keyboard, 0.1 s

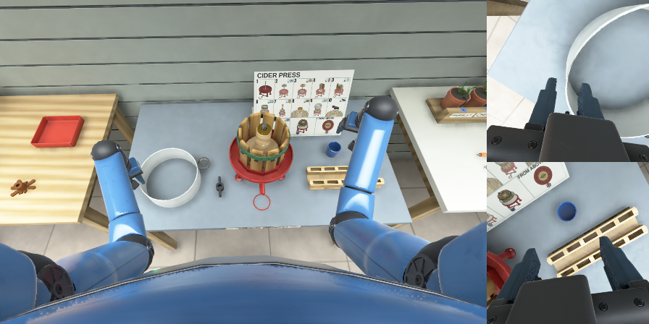R 383 681 491, 13 93 35, 94 0 -33, 80. L -403 821 361, 0 100 1, 85 0 52, 30. Base. Camera 949, 0 88 48, 100 0 0

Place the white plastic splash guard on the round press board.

L> a1 f10
